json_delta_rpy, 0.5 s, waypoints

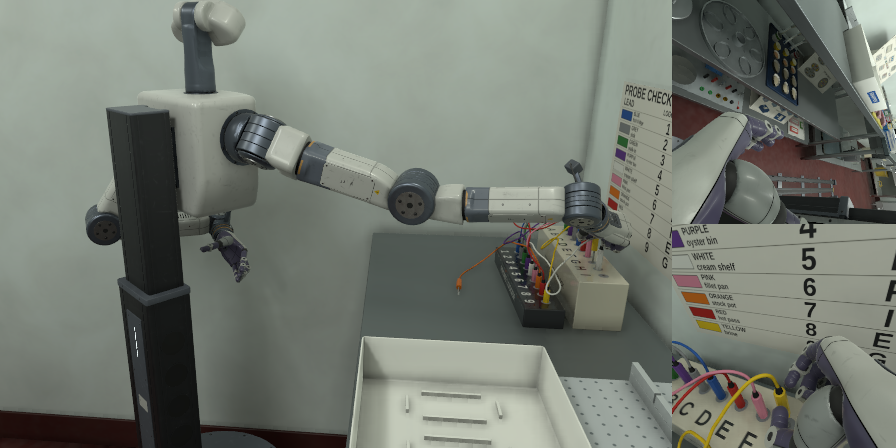R 583 -743 165, 50 50 -71, 75 -66 7, 11, tips 18 29 107, 17 66 108, 6 43 76, -10 40 67, -22 39 59. L 98 27 15, -83 -56 -4, -51 73 46, 96, tips 15 12 123, 21 -106 124, 4 -106 125, -13 -107 122, -28 -104 102. Base. Camera -656 -1246 591, 64 70 -31, 74 -67 1

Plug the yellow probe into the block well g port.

{"right": {"position": {"x": 1.6, "y": 0.4, "z": -2.8}, "rotation": {"roll": 0.2, "pitch": 0.0, "yaw": 0.2}, "thumb": {"thumb_x": -0.6, "thumb_y": -0.4, "thumb_z": 0.6}, "index": {"index_x": 0.0, "index_y": -0.7, "index_z": 0.3}, "middle": {"middle_x": 0.0, "middle_y": 0.6, "middle_z": 0.3}, "ring": {"ring_x": -0.1, "ring_y": 0.7, "ring_z": 2.2}, "little": {"little_x": 0.2, "little_y": 0.0, "little_z": 0.1}}, "left": {"position": {"x": 0.7, "y": -0.6, "z": 0.0}, "rotation": {"roll": 0.0, "pitch": 0.1, "yaw": 0.0}}, "base": {"forward": 0.1, "left": 0.0, "turn_left": 0.0}}
